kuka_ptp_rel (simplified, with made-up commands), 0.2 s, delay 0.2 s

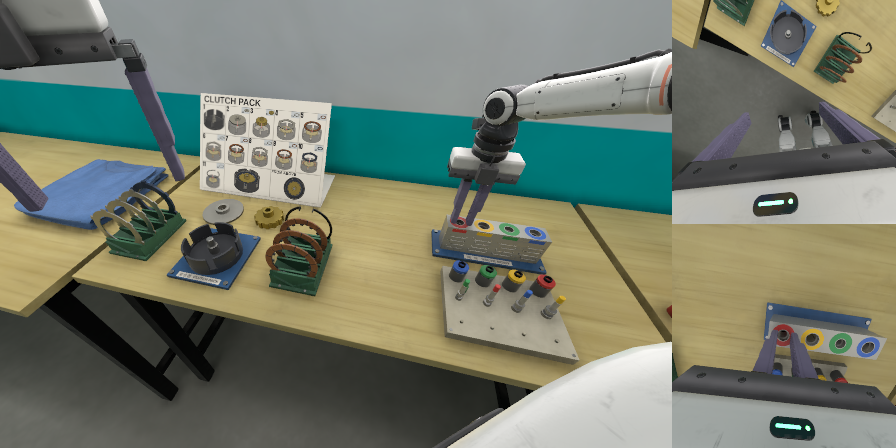R joints -45 121 19 79 119 -67 39, 462 -518 100, 0 0 -100, -62 -78 0, 24. L joints 129 15 -108 68 -53 98 -130, 493 87 350, 0 0 -100, 0 -100 0, 128. Torso joints 320. Base. Camera 146 -36 517, 68 -32 -66, -43 -91 0

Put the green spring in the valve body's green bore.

R: PTP_REL {A1 1.67, A2 -0.39, A3 -0.71, A4 1.42, A5 -0.53, A6 -0.38, A7 1.32}
L: PTP_REL {A1 0.05, A2 0.06, A3 0.01, A4 0.11, A5 0.01, A6 -0.02, A7 0.05}
